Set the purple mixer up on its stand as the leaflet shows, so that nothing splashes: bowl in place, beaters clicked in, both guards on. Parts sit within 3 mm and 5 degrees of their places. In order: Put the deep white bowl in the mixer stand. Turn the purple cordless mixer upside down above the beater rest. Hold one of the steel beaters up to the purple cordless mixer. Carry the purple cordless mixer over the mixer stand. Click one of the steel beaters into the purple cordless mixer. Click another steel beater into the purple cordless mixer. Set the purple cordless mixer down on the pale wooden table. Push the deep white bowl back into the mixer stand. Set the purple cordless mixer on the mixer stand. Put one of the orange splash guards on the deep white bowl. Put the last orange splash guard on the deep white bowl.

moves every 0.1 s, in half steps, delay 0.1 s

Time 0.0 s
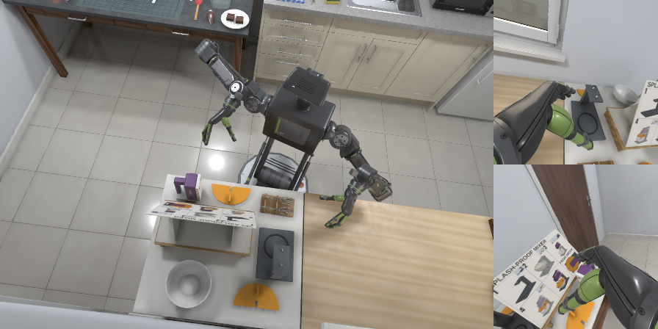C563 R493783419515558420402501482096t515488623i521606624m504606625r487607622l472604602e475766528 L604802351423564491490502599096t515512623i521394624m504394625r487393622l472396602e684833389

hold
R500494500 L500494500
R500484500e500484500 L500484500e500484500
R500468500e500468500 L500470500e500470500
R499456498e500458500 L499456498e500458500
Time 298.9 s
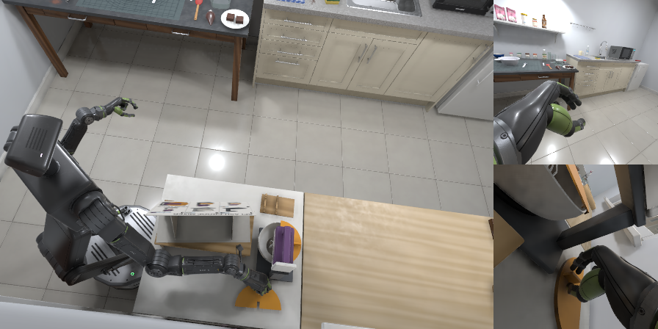C563 R542869283513590458598482492026t515526624i523567625m506567625r490540566l478539560e436833303 L381831487576564505481530406026t515474624i524433625m507433626r490460566l479461560e296851417

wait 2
Rt500504500i500496500m500496500
hold
Ri500496500m500496500
Rt500503500i500496500m500496500
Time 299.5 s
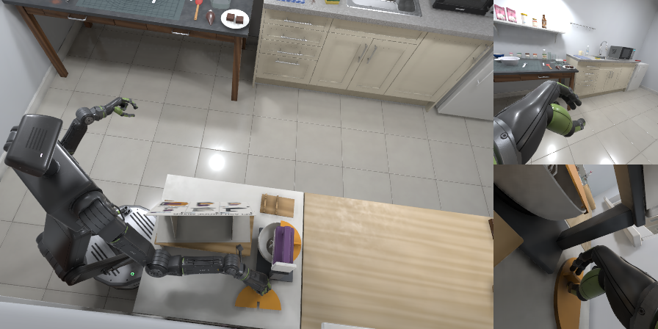C563 R542868283513590458598482492018t516530624i523563625m506563625r490540566l478539560e436833303 L381831487576564505481530406026t515474625i524433625m507433626r490460566l479461560e296851417

Ri500496500m500496500
Rt499503500i500495500m500496500
Rt499503500i500495500m500496500
Rt500503500i500495500m500496500
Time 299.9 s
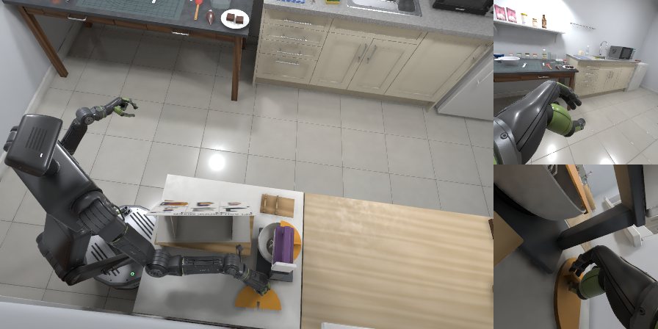C563 R542868283513590458598482492010t515533624i523558625m506558625r490540566l478539560e436833303 L381831487576564505481530406026t515474625i524433625m507433626r490460566l479461560e296851417

Rt500503500i500495500m500496500
Rt500503500i500495500m500495500
Rt501500500i500499500m500499500
Rt501508498i499497498m500497498r500500499l500500499
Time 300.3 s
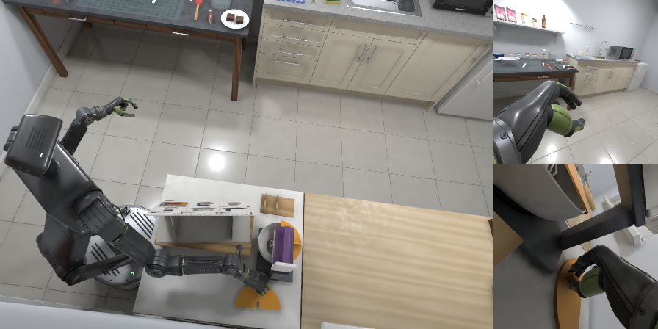C563 R542868283513590458598482492006t515534624i524554626m506555626r490540566l478539560e436833303 L381831487576564505481530406026t515474624i524433625m507433626r490460566l479461560e296851417

Rt502516495i498494497m500495496r500500497l501500497
Rt502520492i498492496m499492495
Rt502518493r500500497
Rt502518493i498490496m499491496r500500497l501500498
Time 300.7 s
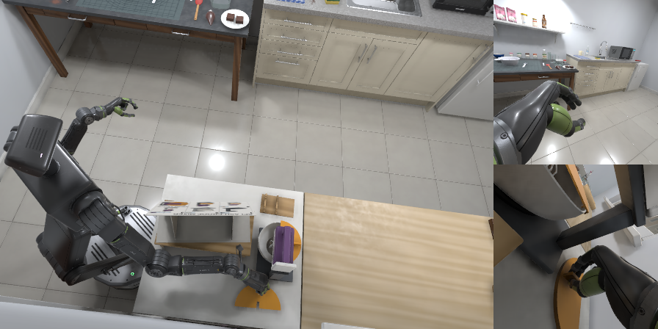C563 R542869283513590458598482492003t515537623i523554625m506555625r490540563l479539557e436833303 L381831487576564505481530406026t515474625i524433625m507433626r490460566l479461560e296851417

R498496502t502517494l501500498
Rr500500497l500500498
Rm500491496r500500497l500500498
R498494500
R496488498r500501497l500501498
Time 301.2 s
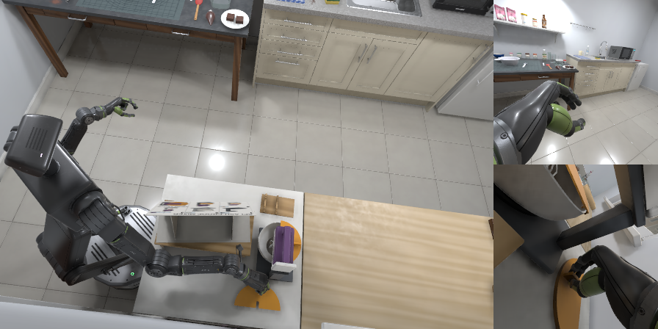C563 R542869283513590458598482492003t515536624i523554625m506555625r490540559l479540554e436833303 L381831487576564505481530406026t515474625i524433625m507433626r490460566l479461560e296851417

R492476494
R488464492
R482458492r500501499l500501499
R476458494
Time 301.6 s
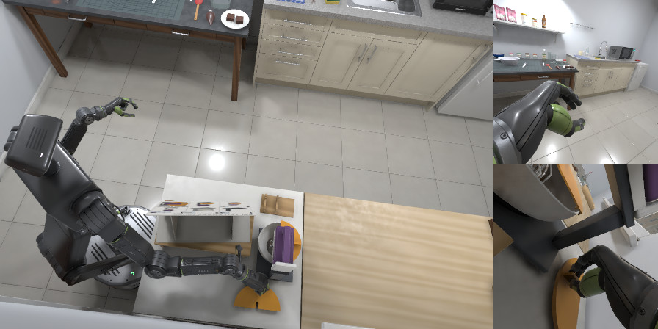C563 R540863282513590458598482492003t515536624i523554625m506554625r490541557l479541552e434833301 L381831487576564505481530406026t515474625i524433625m507433626r490460566l479461560e296851417

R478462496
R482472496t501518493r499501499l500501499
R488484498
R494492500
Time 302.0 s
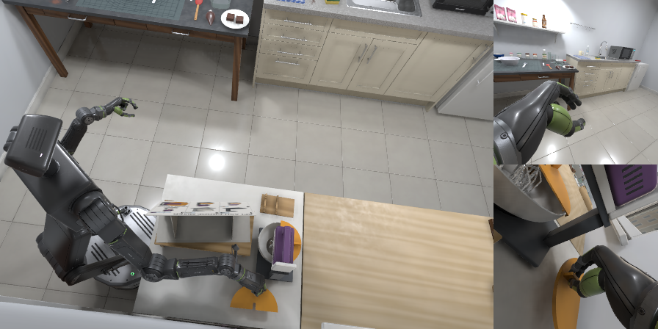C563 R536857281513590458598482492003t515536624i523554625m506554625r490542556l478542551e432833299 L381831487576564505481530406026t515474625i524433625m507433626r490460566l479461560e296851417

hold
hold
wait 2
R494492504498496502500
R488486508496490506500
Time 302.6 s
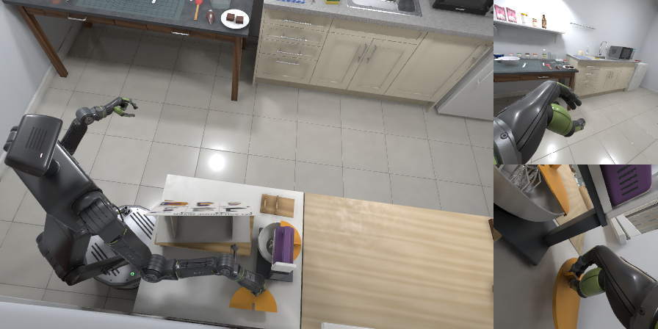C563 R536856281513590458598483493003t515536624i523554625m506554625r490542556l478542551e432833298 L381831487576564505481530406026t515474624i524433625m507433626r490460566l479461560e296851417

R480476512496484512500
R472466516496478516500
R466460521494472520500
R462460525492470522500
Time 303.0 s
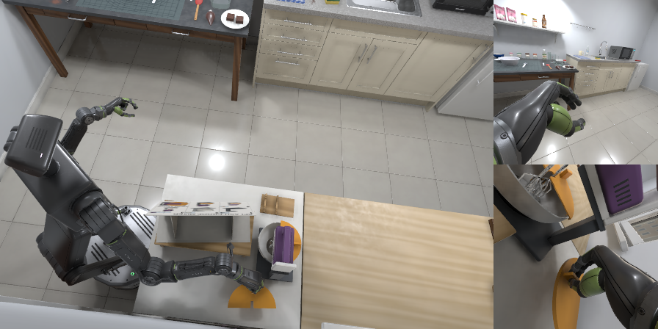C563 R531851283510590457599492507003t515536624i523554625m506554625r490542556l478542551e431830293 L381831487576564505481530406026t515474625i524433625m507433626r490460566l479461560e296851417

R460464527492470522500
R458468529494470522500
R458474529498470520500
R460478529502472516500
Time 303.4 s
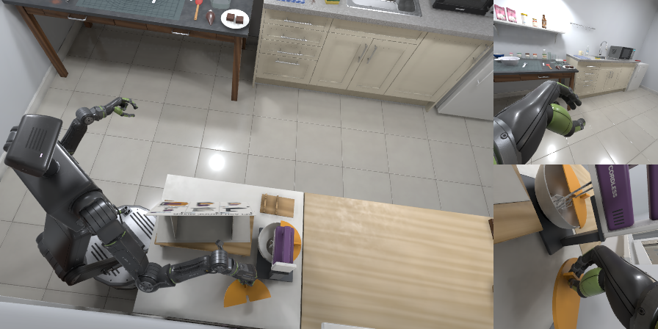C563 R523844289506589454595509529003t515536624i523554625m506554625r490542556l478542551e430827288 L381831487576564505481530406026t515474625i524433625m507433626r490460566l479461560e296851417

R468478527506472512500i499491497r500501500
R478476524512472508500
R488472520516472506500
R494470516518472504500
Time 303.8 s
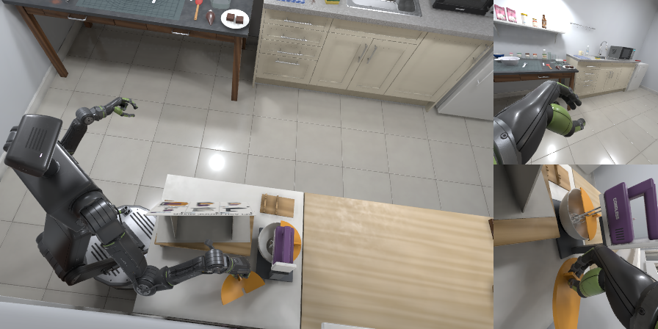C563 R517840295508592461586513549003t515536624i524553625m506555625r490543556l478542551e430825286 L381831487576564505481530406026t515474625i524433625m507433626r490460566l479461560e296851417

R498466514520470504500
R502466514520470504500
R504464514520470502500
R504466516520468500500
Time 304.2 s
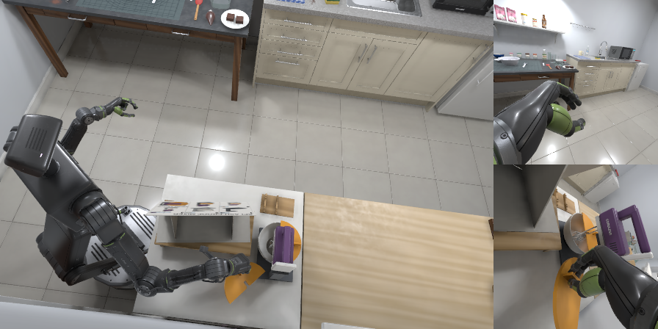C563 R517834298512597477573507568003t515536624i524553625m506555625r490543556l478542551e433822285 L381831487576564505481530406026t515474625i524433625m507433626r490460566l479461560e296851417

R506468520520468500500
R508474524518468498500
R513480532516468494500
R515490542512466492500
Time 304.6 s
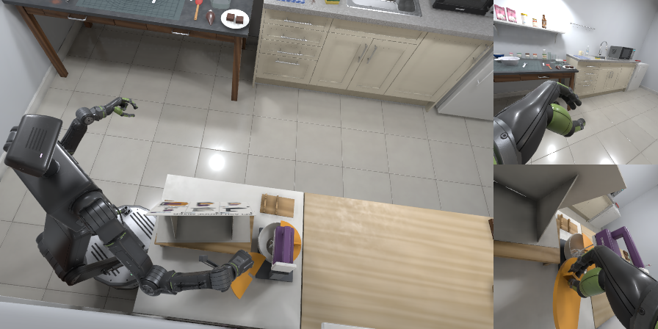C563 R519828303517598494554496584003t515536624i524553625m506555625r490543556l478542551e438818286 L381831487576564505481530406026t515474624i524433625m507433626r490460566l479461560e296851417

R517500552508466488500
R519508558506468484500
R521520564502470482500
R521526568500472478500
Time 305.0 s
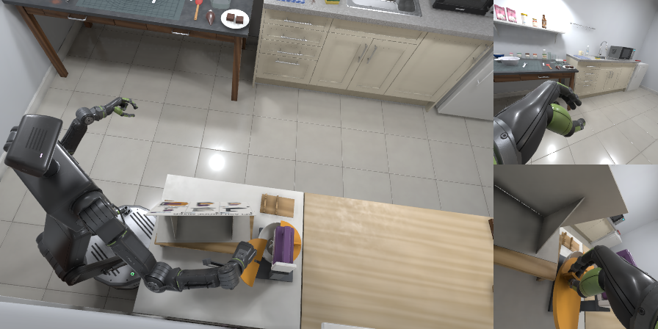C563 R524829315526596505531487594003t515536624i524553625m506555625r490543556l478542551e442818290 L381831487576564505481530406026t515474624i524433625m507433626r490460566l479461560e296851417

R523532568498476476500
R523536566496478476500
R521532554496484480500
R519528540498488486500
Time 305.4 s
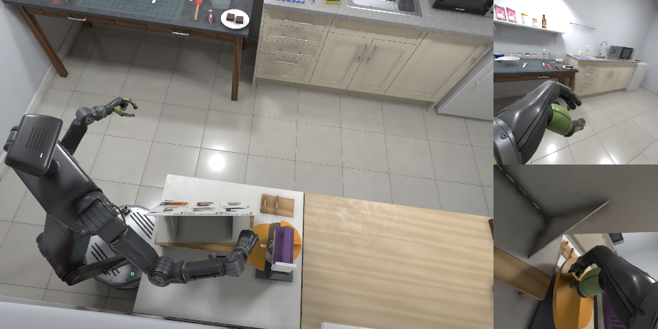C563 R530837329540591508511486598003t515536624i524553625m506555625r490543556l478542551e443822296 L381831487576565505481530406026t515474624i524433625m507433626r490460566l479461560e296851417

R512518520498494492500
R508508508
R502502502500500498500
hold
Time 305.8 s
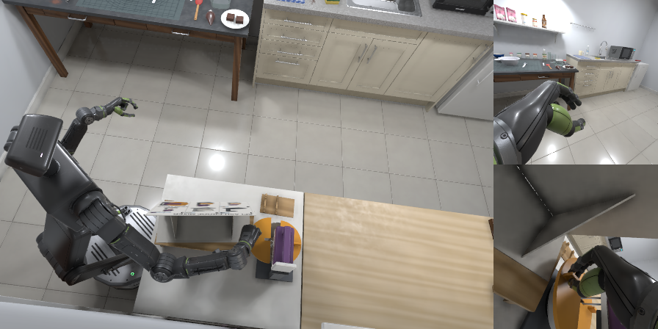C563 R533841333544589509507487599003t515536624i524553625m506555625r490543556l478542551e444822298 L381831487576565505481530406026t515474624i524433625m507433626r490460566l479461560e296851417

hold
hold
hold
R504498500502502502500
R510500498502504504500
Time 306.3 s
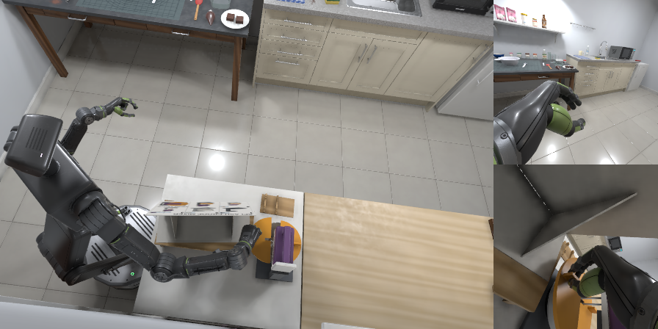C563 R534841333544589509507486599003t515536624i524553625m506555625r490543556l478542551e444822298 L381831487576564505481530406026t515474624i524433625m507433626r490460566l479461560e296851417

R518500498502504504500
R522502498502504504500
R526500500
R524500500
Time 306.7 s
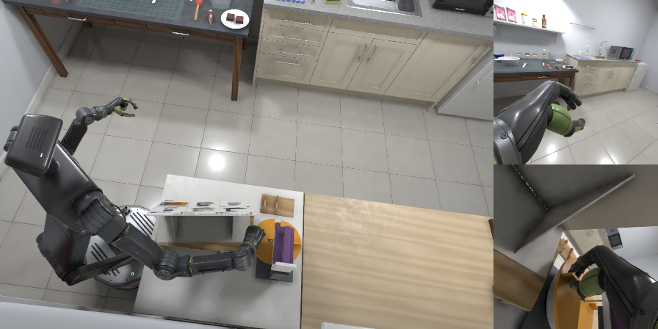C563 R539842333541591509510485598003t515536624i524553625m506555625r490543556l478542551e448819300 L381831487576564505481530406026t515474625i524433625m507433626r490460566l479461560e296851417

R520498498
R512498498
hold
R500496500
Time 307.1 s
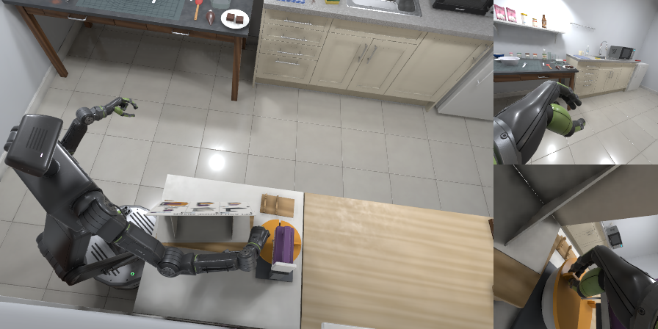C563 R542843332541591509510485598003t515536624i524553625m506555625r490543556l478542551e451817302 L381831487576564505481530406026t515474624i524433625m507433626r490460566l479461560e296851417

R498496500
hold
hold
R498498500
R500498500
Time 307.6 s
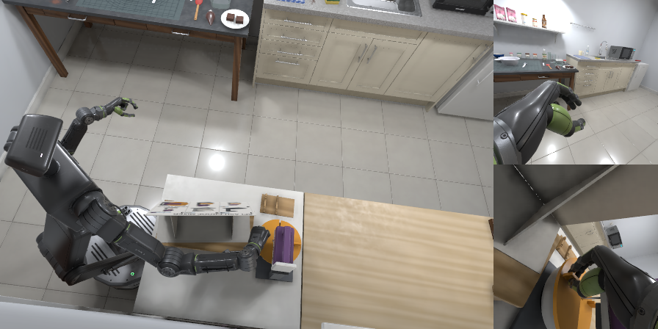C563 R542843332542590509510485598003t515536624i524553625m506555625r490543556l478542551e451817302 L381831487576565505481530406026t515474625i524433625m507433626r490460566l479461560e296851417

R502500500
R502500500
R502502500
R502502500
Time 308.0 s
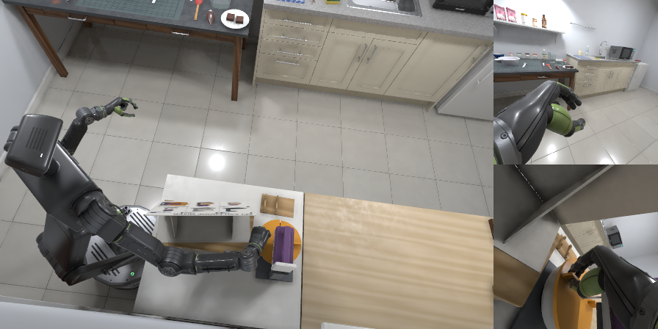C563 R543843332542590509510485598003t515536624i524553625m506555625r490543556l478542551e451816302 L381831487576565505481530406026t515474625i524433625m507433626r490460566l479461560e296851417

R500504500
R498506500
R496506500
R496504500
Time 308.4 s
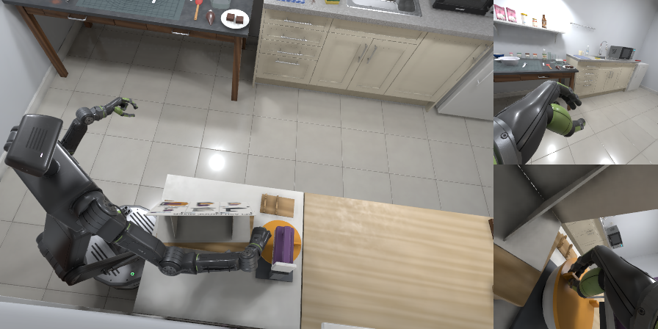C563 R543845332542590509510485598003t515536624i524553625m506555625r490543556l478542551e451816303 L381831487576564505481530406026t515474624i524433625m507433626r490460566l479461560e296851417

hold
R498496500
hold
hold
hold
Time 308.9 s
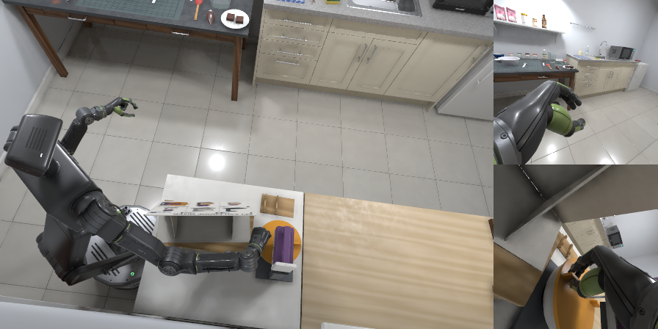C563 R543845332542590509510485598003t515536624i524553625m506555625r490543556l478542551e451816303 L381831487576564505481530406026t515474624i524433625m507433626r490460566l479461560e296851417

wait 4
R496496500
hold
R494496502t502518493i497491496
hold
hold
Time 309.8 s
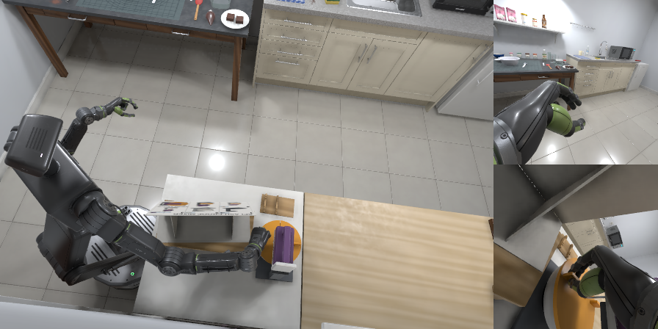C563 R543845332542590509510485598003t515536624i523553625m506555625r490543556l478542551e451817303 L381831487576564505481530406026t515474625i524433625m507433626r490460566l479461560e296851417

R498496500500500502500
hold
R498496500500502502500
hold
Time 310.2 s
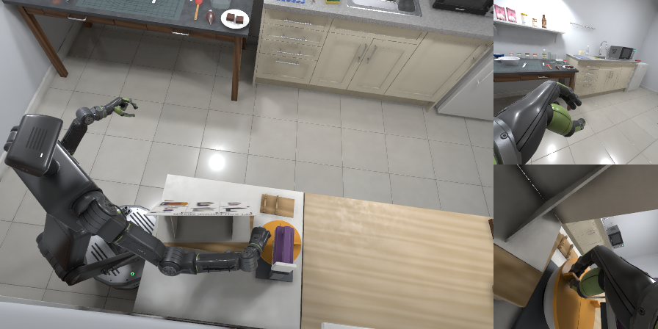C563 R543845332540591509511485598003t515536624i523554625m506555625r490543556l478542551e451816303 L381831487576565505481530406026t515474625i524433625m507433626r490460566l479461560e296851417

R498498500500500502500
R498498500500500502500
R498498502500500502500
R498498502500500502500
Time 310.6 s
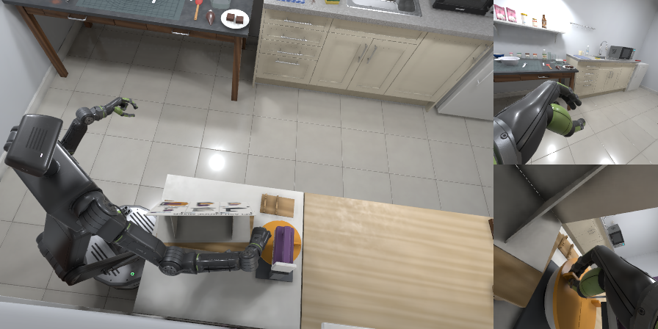C563 R543845332539592509511486598003t515536624i523554625m506554625r490543556l478542551e452816303 L381831487576564505481530406026t515474624i524433625m507433626r490460566l479461560e296851417

hold
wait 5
R498496498
hold
R498496496
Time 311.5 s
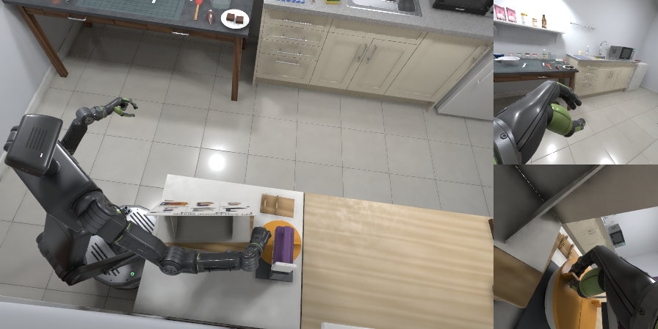C563 R543845332538592509511486598003t515536624i523554625m506555625r490543556l478542551e452815303 L381831487576564505481530406026t515474624i524433625m507433626r490460566l479461560e296851417

hold
R496498498500498500500
hold
hold
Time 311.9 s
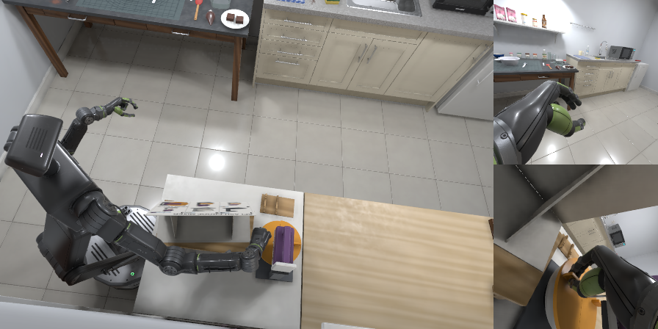C563 R543845332538592509510486598003t515536624i523554625m506555625r490543556l478542551e452815303 L381831487576564505481530406026t515474624i524433625m507433626r490460566l479461560e296851417

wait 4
R498496498
hold
R498496498
hold
R498498498
hold
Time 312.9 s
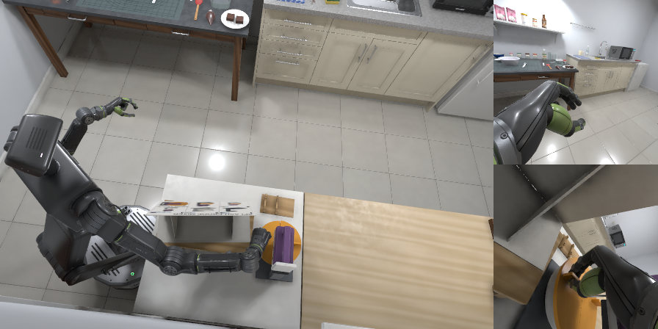C563 R543845331538592509510486598003t515536624i523554625m506555625r490543556l478542551e453815303 L381831487576564505481530406026t515474625i524433625m507433626r490460566l479461560e296851417

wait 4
R496496500500502500500
hold
hold
R498498500500502500500
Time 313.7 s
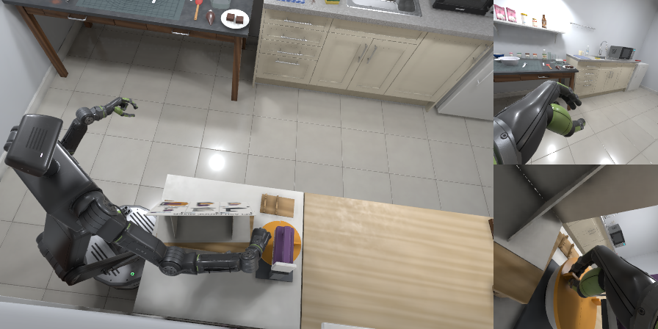C563 R543845331538592509511486598003t515536624i523553625m506555625r490543556l478542551e452815303 L381831487576565505481530406026t515474624i524433625m507433626r490460566l479461560e296851417

hold
R496496500500502500500
hold
hold
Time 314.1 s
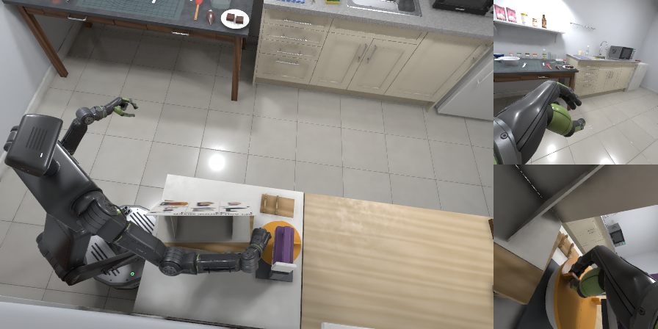C563 R543845331538592509512486598003t515536624i523553625m506555625r490543556l478542551e452816303 L381831487576564505481530406026t515474625i524433625m507433626r490460566l479461560e296851417

hold
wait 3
R498498502
hold
hold
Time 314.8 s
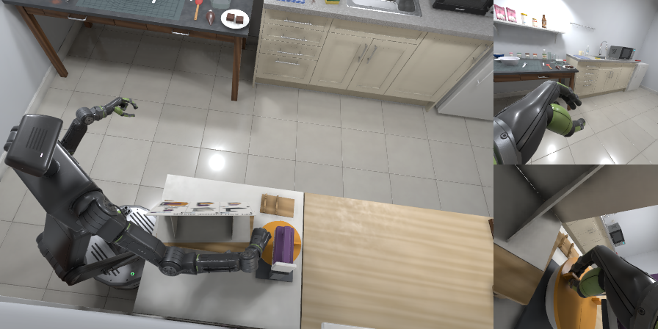C563 R543845331538592509512486598003t515536624i523553625m506555625r490543556l478542551e452816303 L381831487576564505481530406026t515474624i524433625m507433626r490460566l479461560e296851417

R498498502t502518493i499492497
hold
hold
hold
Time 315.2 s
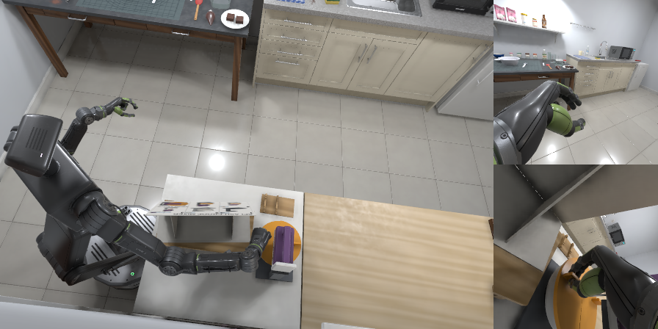C563 R543845331538592509512486598003t515536624i523554625m506555625r490543556l478542551e452816303 L381831487576564505481530406026t515474624i524433625m507433626r490460566l479461560e296851417

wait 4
R496496502500498500500
hold
R498498500500498500500
hold
hold
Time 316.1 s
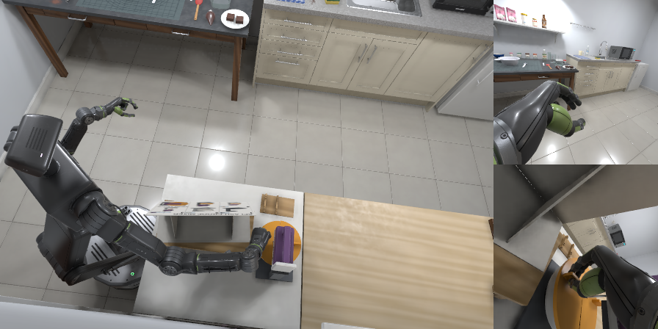C563 R543845331538592509511486598004t515536624i523554625m506555625r490543556l478542551e452815303 L381831487576564505481530406026t515474624i524433625m507433626r490460566l479461560e296851417

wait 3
Rt501509497i499496498m500496498
Rt500501500i500499500m500499500
Rt500498500i500502500m500502500
Rt500496500i500504500m500504500
Rt500490500i500514500m500512500r500499502l500499501
R498496502t500490500m500512500r500497503l501498505
Rt500495500i500508500m500508500r500498506l500498503
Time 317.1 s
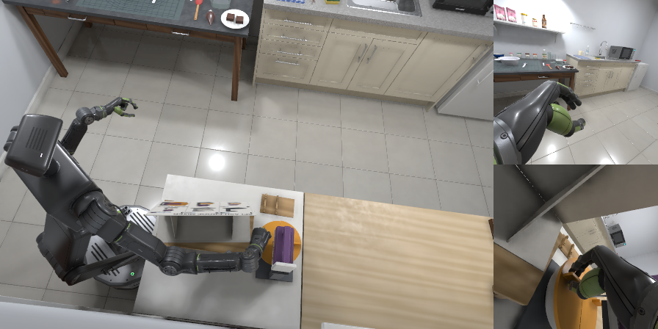C563 R543846331538592509511486598019t515529624i523563626m506563625r490542557l478542551e452815303 L381831487576565505481530406026t515474624i524433625m507433626r490460566l479461560e296851417

Rm500502500r500499504l501498505
Rl501499504
Rr500500502l501499504
Rr500500502
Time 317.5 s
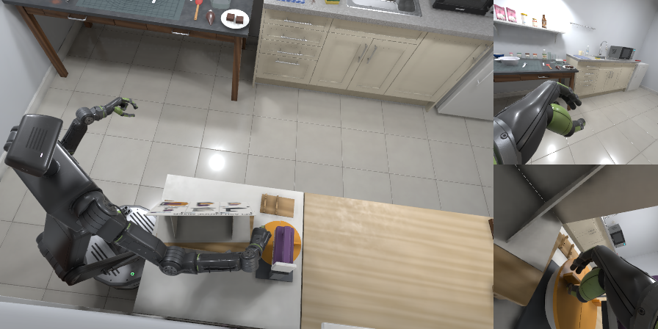C563 R543845332538592509511486598026t515526624i523567625m506567625r490540562l479539558e452815303 L381831487576564505481530406026t515474624i524433625m507433626r490460566l479461560e296851417

Rr500500502l500500502
R498496500r500500502
Rr500500502
Rr500500502
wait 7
R496492500
R494486500
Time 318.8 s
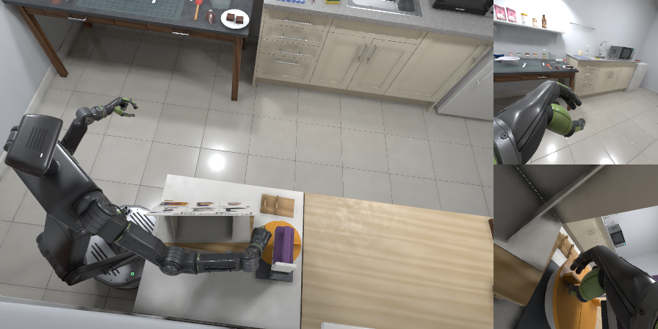C563 R543845332538592509511486598026t515526624i523567625m506567625r490540566l478539560e452815303 L381831487576564505481530406026t515474625i524433625m507433626r490460566l479461560e296851417

R488478500
R484472500
R474468498
R466466493502504500500
